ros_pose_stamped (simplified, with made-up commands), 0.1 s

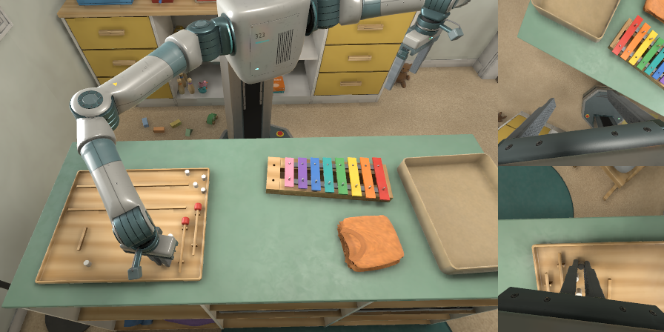R 623 -592 804, 0 0 -100, -54 -84 0, 15. L 431 332 1026, 1 0 -100, 24 -97 0, 128. Base. Camera 960 -454 1658, -53 22 -82, 40 92 -1
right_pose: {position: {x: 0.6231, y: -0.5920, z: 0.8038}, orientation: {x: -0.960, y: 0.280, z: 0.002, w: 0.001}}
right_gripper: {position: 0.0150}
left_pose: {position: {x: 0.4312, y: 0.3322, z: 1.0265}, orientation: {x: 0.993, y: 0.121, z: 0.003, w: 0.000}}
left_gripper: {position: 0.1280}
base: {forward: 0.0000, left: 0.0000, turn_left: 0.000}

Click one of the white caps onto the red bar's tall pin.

right_pose: {position: {x: 0.6234, y: -0.5905, z: 0.8403}, orientation: {x: -0.960, y: 0.280, z: 0.001, w: 0.001}}
right_gripper: {position: 0.0081}
left_pose: {position: {x: 0.4313, y: 0.3321, z: 1.0265}, orientation: {x: 0.993, y: 0.121, z: 0.002, w: 0.000}}
